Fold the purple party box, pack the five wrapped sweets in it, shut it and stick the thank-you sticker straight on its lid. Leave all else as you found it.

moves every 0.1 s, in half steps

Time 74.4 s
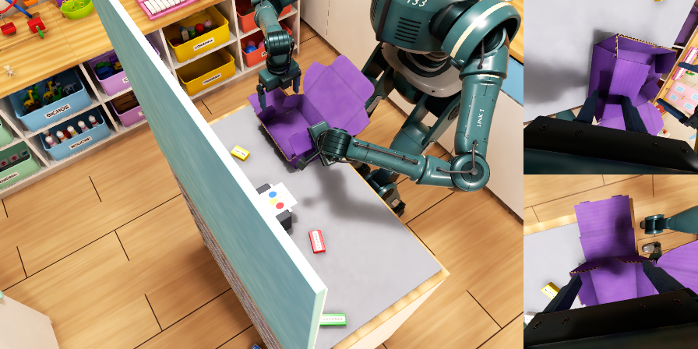C557 R499740472500600500585500553108e493709544 L524745431487580559463441572041e603709380

hold
R501522503e498496510 L500502500
R502540505500500500484e495492517
R500536504
R499528502500500500460 L500502500
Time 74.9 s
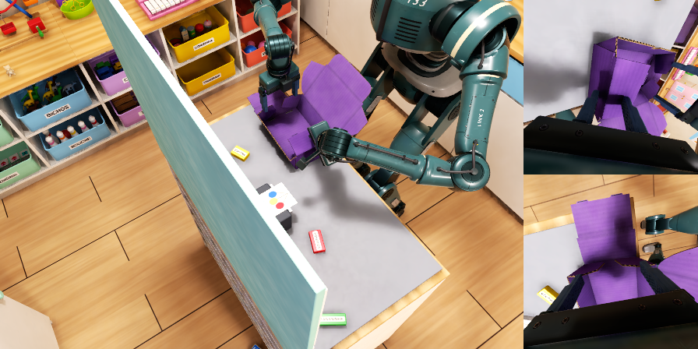C557 R499744473500600500585500553095e492707546 L524745431487580559463441572041e603710380

R499526502500500500460
R501524503500500500460
R501520503500500500470
hold
R502512501
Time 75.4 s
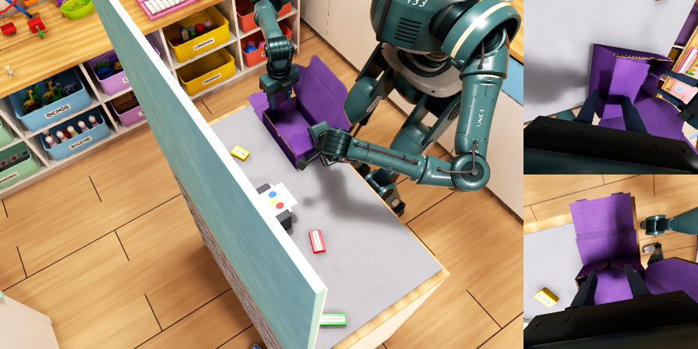C557 R499746473500600500584500554046e492708546 L524745431487580559463441572041e603710380

hold
hold
R494510498499502502507
hold
hold
